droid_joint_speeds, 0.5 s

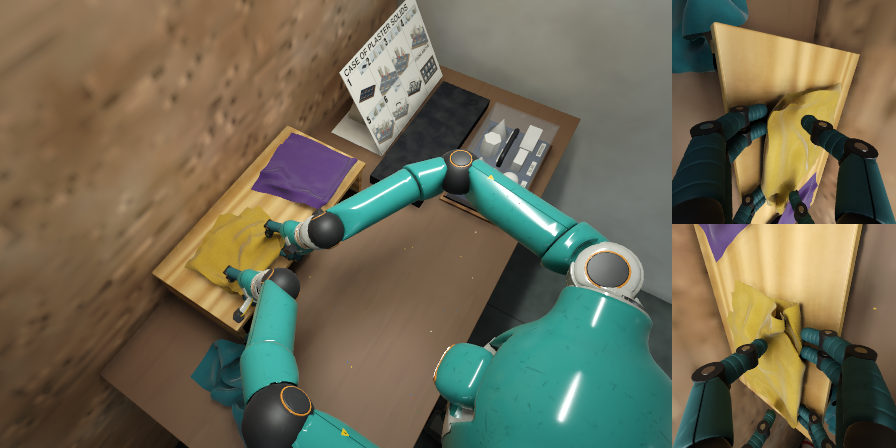R joints 88 40 -73 85 -129 69 70, 651 -75 163, 63 2 -78, -78 -1 -63, 36, tips 0 -27 146, 12 26 147, -12 26 147. L joints 119 33 -121 82 -105 41 90, 653 63 161, 62 0 -78, 78 2 62, 37, tips 0 28 145, 12 -26 146, -12 -26 146. Torso joints 478. Base. Camera 218 267 1121, 31 -41 -86, -83 -55 -4

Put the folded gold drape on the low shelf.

[-0.01, 0.08, -0.06, 0.23, -0.15, 0.01, 0.20, 0.71, 0.000, 0.000, 0.000, 0.000, 0.000, 0.000, 0.000, 0.000, 0.000, 0.08, 0.01, -0.09, 0.23, -0.36, 0.03, 0.44, 0.71, 0.000, 0.000, 0.000, 0.000, 0.000, 0.000, 0.000, 0.000, 0.000, -0.001, 0.000, 0.000, 0.000]
